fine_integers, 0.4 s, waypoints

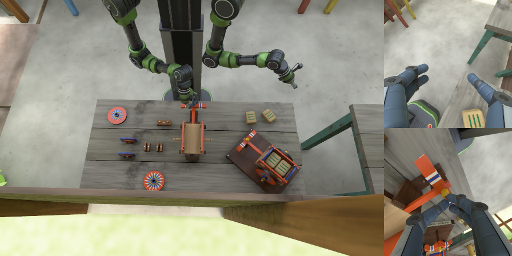R 308 82 173, -10 35 -93, -90 38 24, 0, tips 0 -7 146, 12 6 147, -12 9 147. L 172 624 234, -36 55 -76, 90 41 -12, 73, tips 0 46 145, 12 -45 146, -12 -44 146. Base. Camera 882 108 1302, -35 -3 -94, -3 100 -2
30798,8172,17272,-16096,25192,5353,0,0,-653,14561,1151,594,14701,-1151,857,14661,17210,62444,23351,-13756,-20441,-3584,7322,0,4583,14527,1152,-4451,14638,-1151,-4447,14648,0,0,0

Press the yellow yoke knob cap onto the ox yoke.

30761,8166,15977,-16096,25195,5355,0,0,21,14362,1151,-32,14513,-1152,458,14519,17195,62447,23348,-13758,-20434,-3571,7384,0,4532,14468,1151,-4455,14623,-1152,-4451,14632,-14,-20,-1
